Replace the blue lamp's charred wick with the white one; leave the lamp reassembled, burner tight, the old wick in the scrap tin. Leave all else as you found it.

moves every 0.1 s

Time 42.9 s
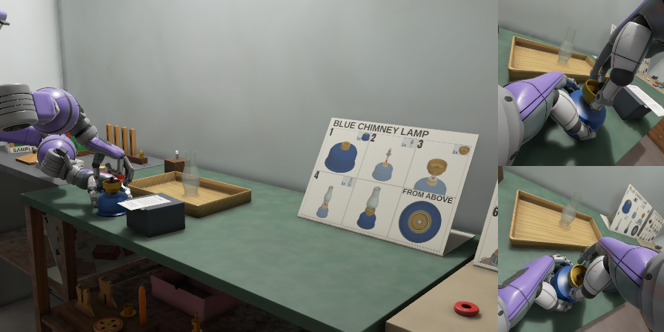C513 R403598628499600501600501509056t515511625i524582626m506582625r490540565e372536550 L402613628550555433419500441079t515501624i524407625m506407626r490457556e329582714

R501501500499552500500
R500500499499552500500e505493550
R500500500499552500500
R500500499499552500500e502502544
R500501499499551500500e498498540
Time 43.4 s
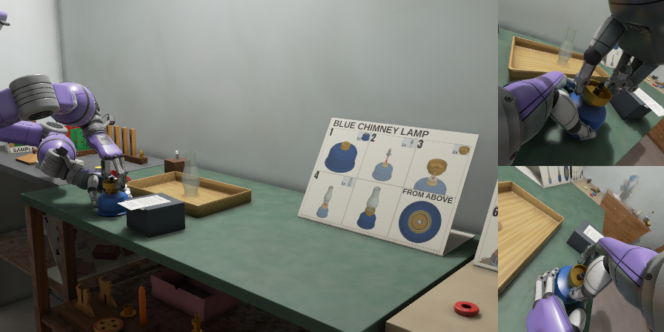C513 R403599627500600500564500423056t515511625i524582626m507582625r490540566e374534575 L402613629549555433419500441079t515501624i524407626m506407626r490457556e329582714

R500500499500552500500e495495539
R500499500500552500500
R500500499500553500500
R500501499500551500500
R499500499500551500500e501512513
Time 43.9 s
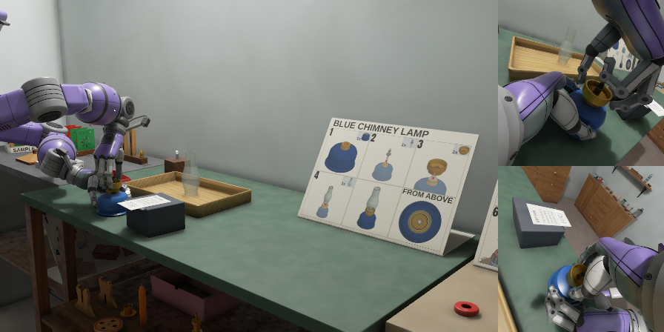C513 R403598627500600500473500404056t515511625i524582626m507582625r490540566e374538589 L402613629549555433419500441079t515501624i524407625m506407626r490457556e329582715

R499500499500548500500t500505500i500495500m500495500
R500500499500541500500e501506502
R500501499500526500500t500505500i500495500m500495500
R500500500500506500500t500502500i500498500m500499500 Lt503463498i498521500m500516498
R500500500500485500500t501513498i499494499m499493498r500500498
